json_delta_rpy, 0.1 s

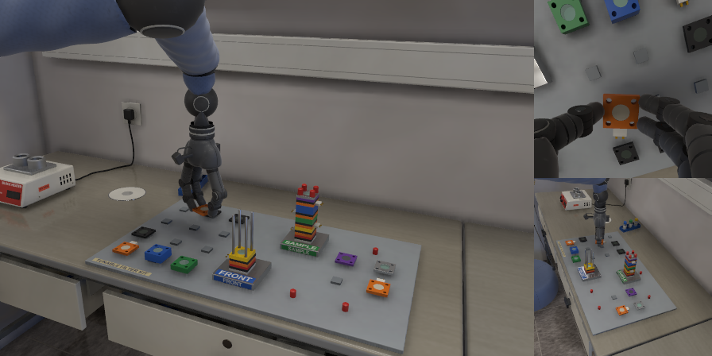R 663 -389 105, 1 2 -100, -2 100 2, 40, tips 0 -34 177, 15 28 179, -15 29 178. Base. Camera 76 -1228 552, 65 68 -34, 73 -68 2

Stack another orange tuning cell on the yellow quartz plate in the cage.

{"arm": {"position": {"x": -2.3, "y": -17.2, "z": 12.3}, "rotation": {"roll": 0.0, "pitch": -0.2, "yaw": -6.1}, "grip": 0.16}}
